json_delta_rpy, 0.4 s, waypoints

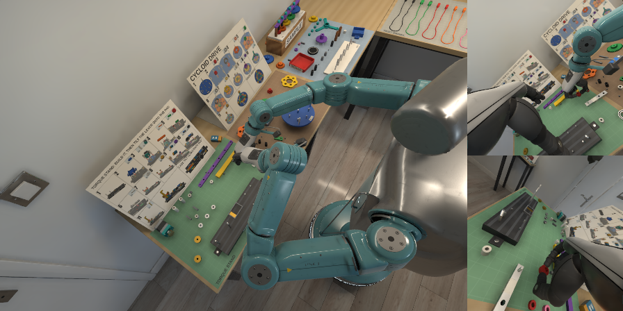R 596 111 39, 0 0 -100, 31 95 0, 6, tips 18 31 106, 19 61 108, 6 44 64. L 483 203 226, 0 0 -100, -100 0 0, 96, tips 15 12 123, 21 -106 124, 4 -106 125. Base. Camera 286 461 916, 36 -33 -87, -82 -55 -13

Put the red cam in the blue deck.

{"right": {"position": {"x": -8.0, "y": -31.8, "z": 60.2}, "rotation": {"roll": -0.2, "pitch": 0.4, "yaw": 5.1}, "grip": 0.00, "thumb": {"thumb_x": 0.0, "thumb_y": 2.2, "thumb_z": -1.4}, "index": {"index_x": 0.4, "index_y": -4.2, "index_z": -1.7}, "middle": {"middle_x": 0.0, "middle_y": -0.1, "middle_z": 0.0}}, "left": {"position": {"x": 0.0, "y": 0.1, "z": -0.1}}, "base": {"forward": -0.1, "left": -0.2, "turn_left": 0.0}}
